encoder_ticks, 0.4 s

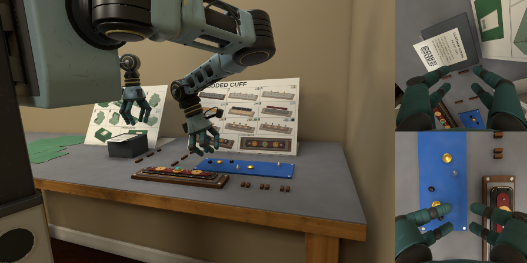R joints 82 15 -108 96 -108 89 65, 423 -69 51, 11 -32 -94, -93 -36 1, 26, tips 19 -21 109, 19 21 109, -19 21 109, -19 -21 109. L joints 84 75 -93 121 -96 84 48, 398 294 141, 0 0 -100, 100 2 0, 40, tips 19 28 131, 19 -28 131, -19 -28 131, -19 28 131. Torso joints 721. Base. Camera -164 -610 293, 69 70 -20, 70 -71 -6
2984,2216,814,3140,814,3057,2783,26,19,-21,109,19,21,109,-19,21,109,-19,-21,109,3005,2902,995,3430,959,3000,2593,40,19,28,131,19,-28,131,-19,-28,131,-19,28,131,721,0,0,2048

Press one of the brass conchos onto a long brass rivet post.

2972,2180,819,2967,814,3013,2655,26,19,-21,109,19,21,109,-19,20,109,-19,-21,109,3005,2902,995,3430,959,3000,2593,40,19,28,131,19,-28,131,-19,-28,131,-19,28,131,721,0,0,2048
